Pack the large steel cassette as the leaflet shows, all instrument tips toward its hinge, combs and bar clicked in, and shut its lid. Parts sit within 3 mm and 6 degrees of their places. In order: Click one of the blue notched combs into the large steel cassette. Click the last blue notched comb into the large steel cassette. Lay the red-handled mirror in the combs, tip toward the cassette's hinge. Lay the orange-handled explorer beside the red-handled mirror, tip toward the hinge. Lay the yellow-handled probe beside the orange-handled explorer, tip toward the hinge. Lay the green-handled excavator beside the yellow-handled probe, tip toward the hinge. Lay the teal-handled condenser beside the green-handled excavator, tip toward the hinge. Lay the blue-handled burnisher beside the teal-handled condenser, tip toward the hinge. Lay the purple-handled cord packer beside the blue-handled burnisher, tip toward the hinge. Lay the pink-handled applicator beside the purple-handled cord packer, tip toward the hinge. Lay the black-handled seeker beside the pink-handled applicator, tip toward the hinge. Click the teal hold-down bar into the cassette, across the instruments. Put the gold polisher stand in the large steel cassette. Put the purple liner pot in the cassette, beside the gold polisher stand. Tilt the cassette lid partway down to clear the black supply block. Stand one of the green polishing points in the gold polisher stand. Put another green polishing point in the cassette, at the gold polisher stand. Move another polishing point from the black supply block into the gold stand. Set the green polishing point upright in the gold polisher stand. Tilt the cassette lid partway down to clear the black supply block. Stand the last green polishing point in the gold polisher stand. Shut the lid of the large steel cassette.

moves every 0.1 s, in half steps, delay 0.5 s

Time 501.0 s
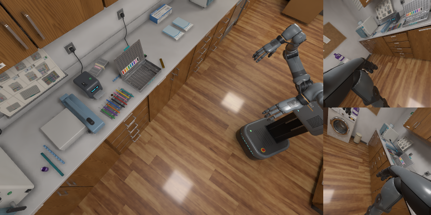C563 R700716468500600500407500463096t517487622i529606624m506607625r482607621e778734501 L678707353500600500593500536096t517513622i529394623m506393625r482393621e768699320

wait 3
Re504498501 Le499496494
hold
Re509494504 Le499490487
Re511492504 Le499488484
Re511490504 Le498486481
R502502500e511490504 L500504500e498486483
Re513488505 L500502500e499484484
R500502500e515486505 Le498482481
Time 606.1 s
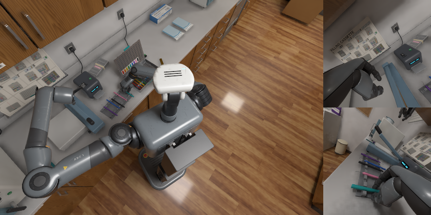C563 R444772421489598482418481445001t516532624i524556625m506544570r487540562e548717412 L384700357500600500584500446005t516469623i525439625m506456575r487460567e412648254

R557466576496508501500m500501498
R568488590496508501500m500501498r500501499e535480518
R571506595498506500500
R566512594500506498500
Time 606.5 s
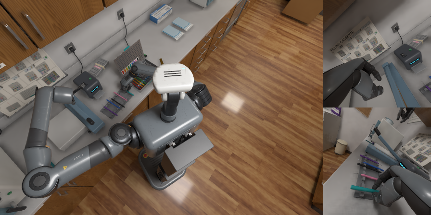C563 R445767422489598482418481446000t516535623i524555625m506544566r487540559e549716413 L384700357500600500584500446005t516469623i525439625m506456575r487460567e412648254

R556516582502502498500
R546516569504500499500
R531514544
R519512525502500498500
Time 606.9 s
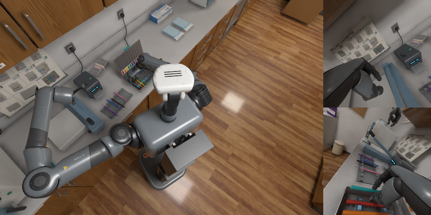C563 R458762439488597481415479451000t516535623i524555625m506545564r487542557e556712416 L384700357500600500584500446005t516469623i525439625m506456575r487460567e412648254

R508506510
hold
R500500500502500500500
hold
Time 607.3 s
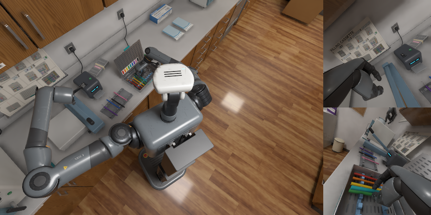C563 R470765456488598482414481452000t516535623i524555625m506545563r487542557e557709418 L384700357500600500584500446005t516469623i525439625m506456575r487460567e412648254

hold
hold
R498504500502504500500
R496510501503508503500
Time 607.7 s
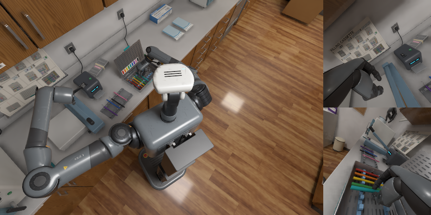C563 R471766458488598483415481452000t516535623i524555625m506545563r487542557e556709419 L384700357500600500584500446005t516469623i525439625m506456575r487460567e412648254

R498516500
R500516500500504502500t501505499i500494498r500501499
R500510500t500502500i500498500r500501500
Rt500499500i500501500r500499500
R500500500t500499500i500501500r500499501
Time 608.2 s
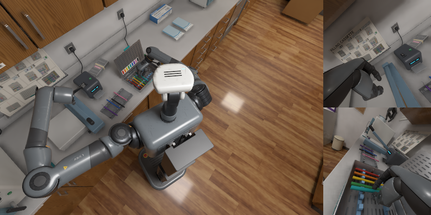C563 R471767458487598485414482453000t516535623i524555625m506545563r487542557e557709418 L384700357500600500584500446005t516469623i525439625m506456575r487460567e412648254

Rt500498500i500502500
Ri500502500
hold
Rt501499500i500503500m500499504r500499503
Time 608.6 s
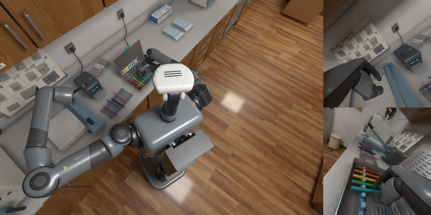C563 R471770458486598485413481455000t516535623i524556625m506545563r486543557e557711417 L384700357500600500584500446005t516469623i525439625m506456575r487460567e412648254

Rt501500500m500500506r500499505
Rt501500500m500500506r500498506
Rm500500506r500499505
Ri500502500m500499504r500500503
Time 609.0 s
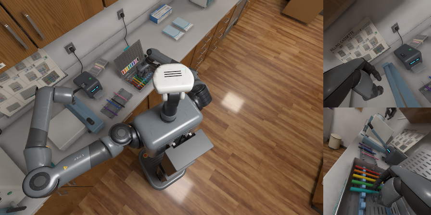C563 R471770458486598485413481455002t516533623i524558625m506545563r487542557e557711417 L384700357500600500584500446005t516469623i525439625m506456575r487460567e412648254

hold
hold
hold
R500488500
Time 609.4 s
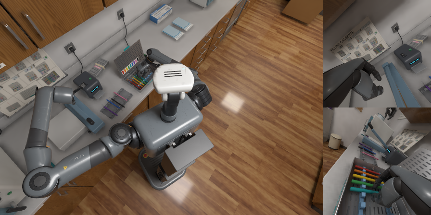C563 R471770458486598485413481455003t517532623i525560625m506544569r487540563e557711417 L384700357500600500584500446005t516469623i525439625m506456575r487460567e412648254

R498474498m500500503r500500502
R490472490500498498500i500499500
R476476478499498496500
R452478457498498491500e483490504
R434480437499498487500
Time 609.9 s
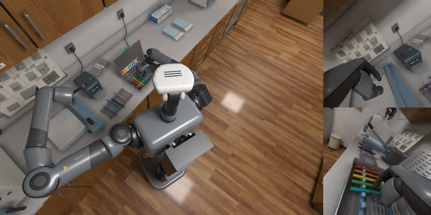C563 R471770458486598485413481455003t517532623i525561625m506543572r487540565e557711417 L384700357500600500584500446005t516469623i525439625m506456575r487460567e412648254

R424482424499498484500
R421484420499496484500
R422486416499496484500
R424488416500496482500
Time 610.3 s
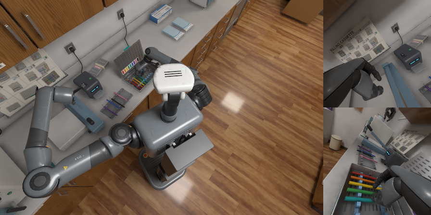C563 R467764455488598485413482455003t517532623i525561625m506543575r487540567e558710418 L384700357500600500584500446005t516469623i525439625m506456575r487460567e412648254

R424490414502494482500
R427494413505494485500e430482485
R427498411507496485500
R429500411507496485500
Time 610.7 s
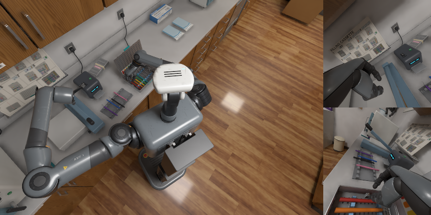C563 R451760438501599483412493453003t517532623i525560625m506543575r487540567e549708418 L384700357500600500584500446005t516469623i525439625m506456575r487460567e412648254

R434506408509494488500
R437514411511494488500
R451524426510496490500
R467530444508498493500
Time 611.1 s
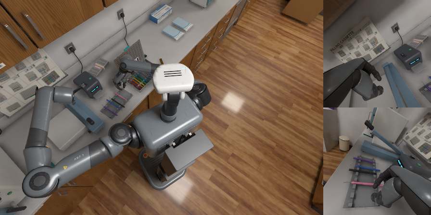C563 R435759419514598486414505449003t517532623i525560625m506543575r487540567e533706415 L384700357500600500584500446005t516469623i525439625m506456575r487460567e412648254

R485530466504498499500
R495524485
R500514498502500500500
hold
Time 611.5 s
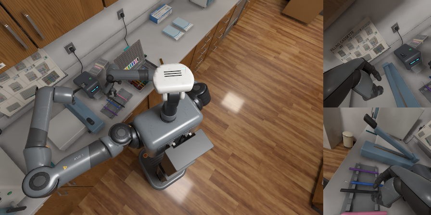C563 R421761400525596493417518446003t517532623i525560625m506543575r487540567e516702407 L384700357500600500584500446005t516469623i525439625m506456575r487460567e412648254

hold
hold
hold
hold
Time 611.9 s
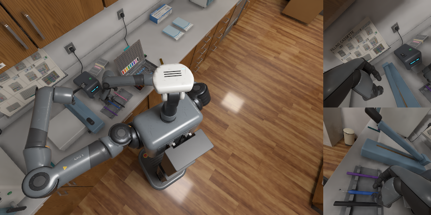C563 R418767394527596496418521446003t517532623i525560625m506543575r487540567e510703401 L384700357500600500584500446005t516469623i525439625m506456575r487460567e412648254

R504510499
R507522497498502502500
R507524497
R506518499500500500500
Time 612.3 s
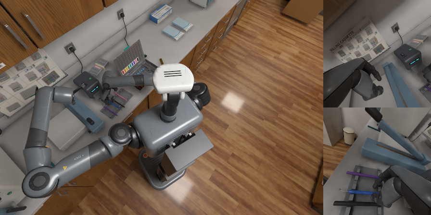C563 R418767394528596496418521446003t517532623i525560625m506543575r487540567e510703400 L384700357500600500584500446005t516469623i525439625m506456575r487460567e412648254

R504510499
hold
R500500500
Rt500502500i500497500
Rt500504500i499495500
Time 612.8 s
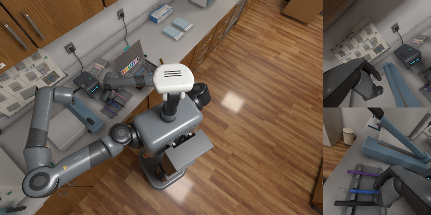C563 R419771394527596495418520447003t517532623i525560625m506543575r487540567e511705400 L384700357500600500584500446005t516469623i525439625m506456575r487460567e412648254

hold
Rt500504500i499495500
Rt501502500i500497499m500500499
Rt501506498i500493497m500500497r500500498
Rt501507497i499492496r500500497
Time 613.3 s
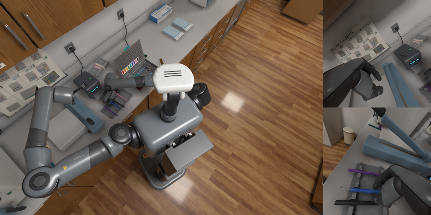C563 R419772394527596495418521447002t517533623i525560625m506543575r487540567e511705400 L384700357500600500584500446005t516469623i525439625m506456575r487460567e412648254

Rt501509497i499491497m500500497
Rm500500497r500500497
Ri499492498m500500497r500500497
Rm500500497r500500497
